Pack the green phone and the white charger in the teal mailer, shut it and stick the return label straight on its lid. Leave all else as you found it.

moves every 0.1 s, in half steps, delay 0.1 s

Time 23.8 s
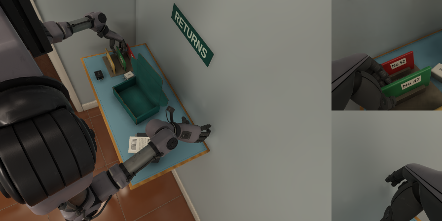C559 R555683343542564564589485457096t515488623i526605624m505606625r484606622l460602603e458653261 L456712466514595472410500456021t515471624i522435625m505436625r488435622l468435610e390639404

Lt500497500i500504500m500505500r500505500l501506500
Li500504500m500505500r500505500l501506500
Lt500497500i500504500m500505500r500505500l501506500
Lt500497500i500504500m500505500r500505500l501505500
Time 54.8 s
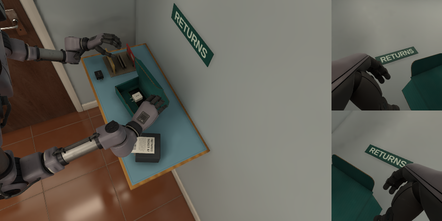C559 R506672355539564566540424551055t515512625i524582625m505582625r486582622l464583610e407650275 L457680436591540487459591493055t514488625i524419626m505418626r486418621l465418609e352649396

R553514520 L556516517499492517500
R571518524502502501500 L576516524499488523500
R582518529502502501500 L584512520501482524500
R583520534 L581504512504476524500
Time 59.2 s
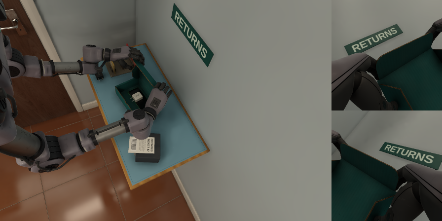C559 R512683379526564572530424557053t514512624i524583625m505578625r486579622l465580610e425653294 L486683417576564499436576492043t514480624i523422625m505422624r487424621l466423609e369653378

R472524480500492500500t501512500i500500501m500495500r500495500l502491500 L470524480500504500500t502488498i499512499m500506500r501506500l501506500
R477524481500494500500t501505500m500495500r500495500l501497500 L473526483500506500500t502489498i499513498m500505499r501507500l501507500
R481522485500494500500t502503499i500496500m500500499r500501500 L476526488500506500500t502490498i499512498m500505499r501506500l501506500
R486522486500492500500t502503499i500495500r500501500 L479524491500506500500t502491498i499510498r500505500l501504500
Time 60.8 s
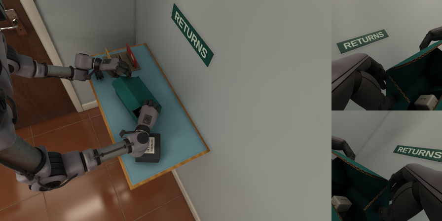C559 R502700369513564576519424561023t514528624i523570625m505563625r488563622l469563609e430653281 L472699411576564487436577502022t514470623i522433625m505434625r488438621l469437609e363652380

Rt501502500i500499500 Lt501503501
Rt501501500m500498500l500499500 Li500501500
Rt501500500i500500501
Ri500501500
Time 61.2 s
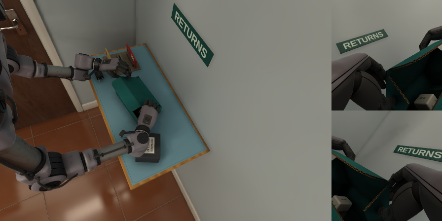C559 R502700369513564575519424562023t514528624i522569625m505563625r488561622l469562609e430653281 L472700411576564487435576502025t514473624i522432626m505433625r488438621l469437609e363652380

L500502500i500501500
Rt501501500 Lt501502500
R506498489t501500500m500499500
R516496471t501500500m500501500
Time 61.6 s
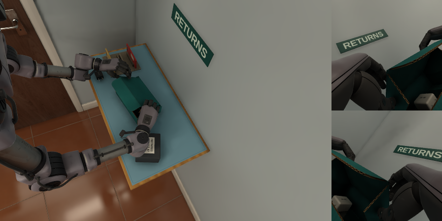C559 R502700369513564575519424562024t514527624i523570625m505563625r488561622l469562609e430653281 L472700411575564487435576502026t514474624i522432626m505433625r488438621l469437609e363652380

R525494456t500499500r500501500l500501500
R530490447t500497500i500502500m500506500r500505500l499505500
R528474440493500505500t500494500i501506500m500510500r499512500l498511500
R522456435484500510500t500491500i501509500m500512500r499513500l497513500
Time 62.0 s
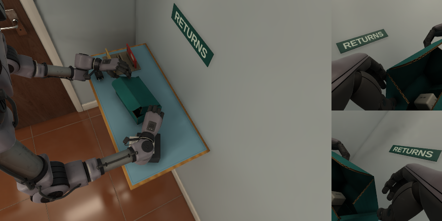C559 R507698359513565575520424562029t514525624i523572625m505566625r488564622l468565610e434652274 L472700411576564487435576502027t514475624i522432626m505433625r488438621l469437609e363652381

R513442433480504512500t501489500i501510500m500512500r499513500l497512500
R509432435479508514500t501489500i501510500m500511500r499512500l498511500
R502426437480514515500t500489500i501511500m500511500r499512500l498511500
R498420439481518513500t500489500i501511500m500511500r499511500l498510499
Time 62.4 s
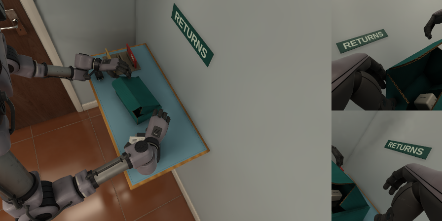C559 R510685344509576564529437572055t515512624i524584625m505581626r486582622l465582610e432649259 L472700411576564487435576502028t514475624i522432626m505433625r488438621l469437609e363652381

R494422438483522512500t500490500i501509500m500510500r499509500l498508498
R492422437484526510500i500505500
R491426436485528509500i500501500
R489434434488528508500i500498500
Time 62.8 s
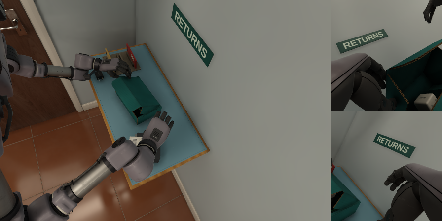C559 R509668330512585552546449573077t515501624i525595625m505593626r485592622l463591608e427643244 L472700411575564487435576502028t514475624i522432626m505433625r488438621l469437609e363652381

R488444433491526505500
R486454435492526504500l500499500
R486474442497518500500
R482494446505508497500l500499501
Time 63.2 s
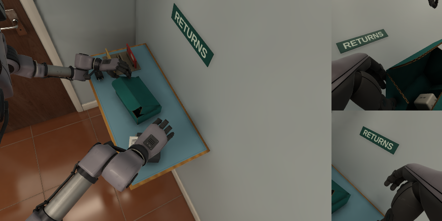C559 R506656316517588543561456565077t515501624i525593625m505593626r485592622l463591608e425629225 L472700411575564487435576502028t514475624i522432626m505433625r488438621l469437609e363652381

R477518450515496494500
R468534453521486494500
R465540451524480493500l500501500e505442468
R469534443526480490500
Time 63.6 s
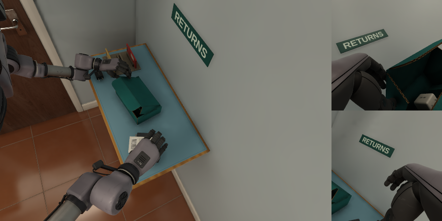C559 R500660307518582554556446563077t515501624i525593625m505593626r485592622l463591608e427609210 L472700411575564487435576502028t514475624i522432626m505433625r488438621l469437609e363652381

R471524440528480492500
R469516446525476495500
R467512471519472502500
R470512499511468509500
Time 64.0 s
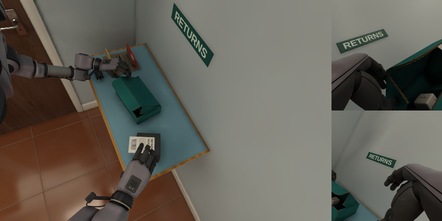C559 R493664296512569571542432560077t515501624i525593625m505593626r485592622l463591608e427603207 L472700411575564487435576502028t514475624i522432626m505433625r488438621l469437609e363652381

R479516529500470516500
R488520552491474521500
R498522568485482519500
R504524581482486516500
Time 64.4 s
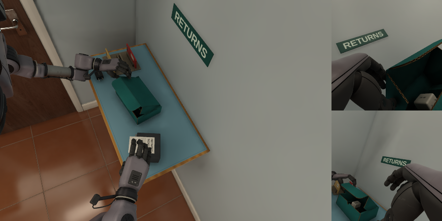C559 R488668303488570570537437569077t515501624i525593625m505593626r485592622l463591608e426615213 L472700411575564488435576502028t514475624i522432626m505433625r488438621l469437609e363652380

R509522590480490515500
R511520600480494515500
R509520606480496512500
R504520612477496512500
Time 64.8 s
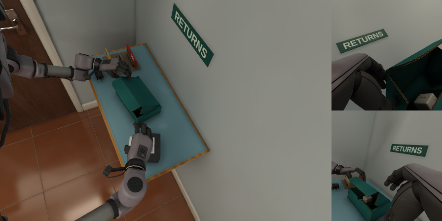C559 R488673322475578558538452579077t515501624i525593625m505593626r485592622l463591608e429632229 L472700411576564488435576502028t514475624i522432626m505433625r488438621l469437609e363652380

R505516618476498514500
R505512618474498513500
R504508615471500513500
R507504617469504516500
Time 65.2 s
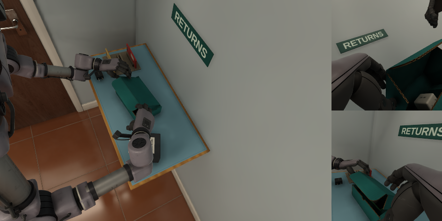C559 R487678346466584541539473588077t515501624i525593625m505593626r485592622l463591608e433647253 L472700411576564488435576502028t514475624i522432626m505433625r488438621l469437609e363652380

R508500607470508514500
R506498600469508513500
R502508579476506511500
R500522554488504505500
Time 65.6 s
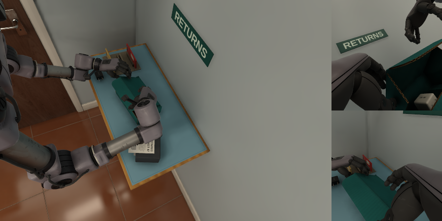C559 R488679368457587524545498589077t515501624i525593625m505593626r485592622l463591608e438653283 L472700411576564488435576502028t514475624i522432626m505433625r488438621l469437609e363652380

R499538533494502501500
R498544522498502499500
R498538512
R496532502504500498500
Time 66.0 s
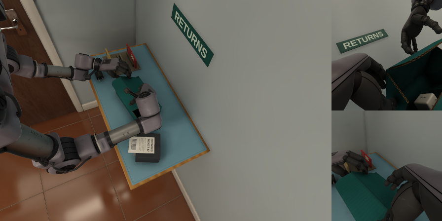C559 R488687374456587521547502588077t515501624i525593625m505593626r485592622l463591608e438652293 L472700411576564488435576502028t514475624i522432626m505433625r488438621l469437609e363652380

R497520497
hold
hold
R500500500 L487498513
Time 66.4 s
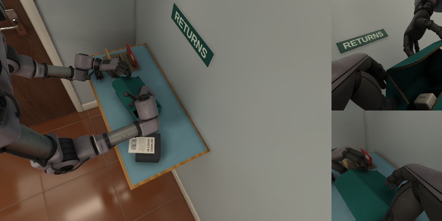C559 R487690374457587522547501588077t515501624i525593625m505593626r485592622l463591608e436653293 L472700411575564487435576502028t514475624i522432626m505433625r488438621l469437609e363652380

L474496528t501502501i500499500m500497501r500497501l499497501
L464494541t501508501i501492500m500490501r499488501l498488501
L466492542t500513500i501486499m500485500r499486501l497485500
L477498538499492494500t500513500i501486500m500486500r498483500l497484499
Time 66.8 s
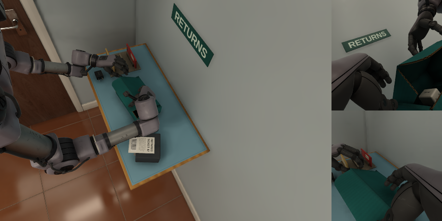C559 R487690374457587522547501588077t515500624i525593625m505593626r485592622l463591608e436653293 L466699417575564487435576502038t515480625i523427626m505427626r487430622l467429610e359652384

L490508531500484490500l498489499
Rt499501501 L504516527502476488500i500497500r499493499
L513520529502468488500
L518524528501464493500
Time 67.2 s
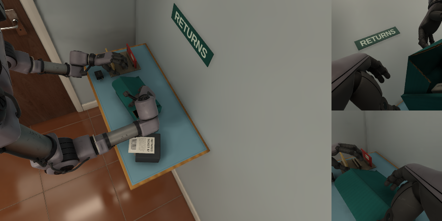C559 R487690374457587522547501588077t515501625i525593625m505593626r485592622l463591608e436653293 L465701425581559498441581494060t515491625i524416626m505416626r486416622l464416609e359652385

L521528525498464499500r500499500
L526524529498464506500
Rt499500499 L533516532495466512500
L542504537492470519500
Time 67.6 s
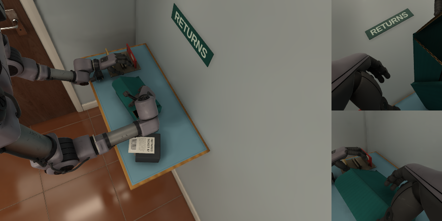C559 R487690374457587522547501588076t515501625i525593625m505593626r485592622l463591608e436653293 L470706432578559519445580478060t515491625i524416626m505416626r486415622l464416609e367653379

L550494541487474525500
L555480537483482527500
L556470536482486529500
L556466530480490530500
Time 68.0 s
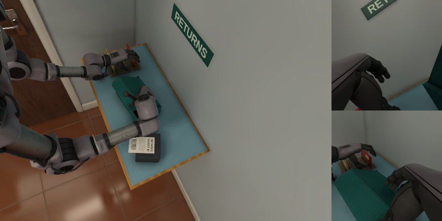C559 R487690374457587522547501588077t515501624i525593625m505593626r485592622l463591608e436653293 L480704440563574523437566460060t515491625i524416626m505416626r486415622l464416609e374653377

L553466520480496530500
L550464512479500529500
L547468502479504529500
L544472490478510526500
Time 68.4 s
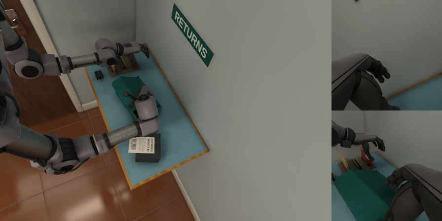C559 R487690374457587522547501588077t515501624i525593625m505593626r485592622l463591608e436653293 L491697444545589512426544450060t515491625i524416626m505416626r486415622l464416609e385653379

L545476480477518522500
L541484469477524512500
L539492462479530504500
Rt500501501 L535502457481532498500
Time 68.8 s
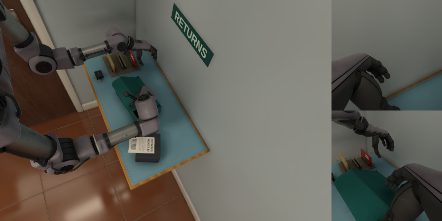C559 R488690374457587522547501588077t515501624i525593625m505593626r485592622l463591608e436653293 L500693437533594491414526456060t515491625i524416626m505416626r486415622l464416609e397651384

L534506458484532495500
L534510455485532490500
L534514455486532486500
L534518453486532486500
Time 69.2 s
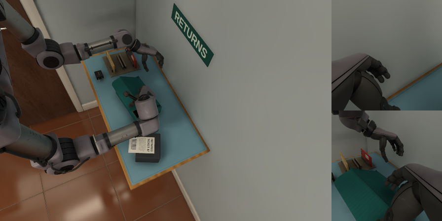C559 R488690374457587522547501588077t515501625i525593625m505593626r485592622l463591608e436653293 L508694427534590472407527475060t515491625i524416626m505416626r486415622l464416609e402649390

L535518451487532487500
Rt500500499 L536518447489530486500
L536518444489530486500
Rt500500499 L534518437489530486500
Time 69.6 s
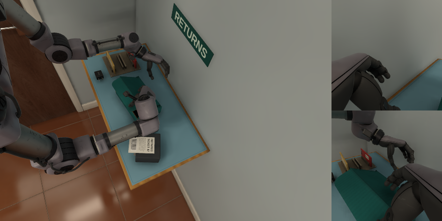C559 R487690374457587522547501588077t515501625i525593625m505593626r485592622l463591608e436653293 L516698415534583457407536495060t515491625i524416626m505416626r486415622l464416609e409646396

L533514434490528484500
L519520438495520488500
L508528442496512492500
L500534453
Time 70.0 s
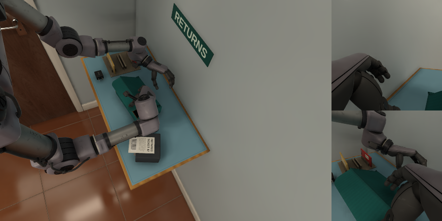C559 R488690374457587522547501588077t515500624i525593625m505593626r485592622l463591608e436653293 L522701401533577446411545509060t515491625i524416626m505416626r486415622l464416609e419640399

Rt500501501 L498532462
L497526469
L496520476
hold
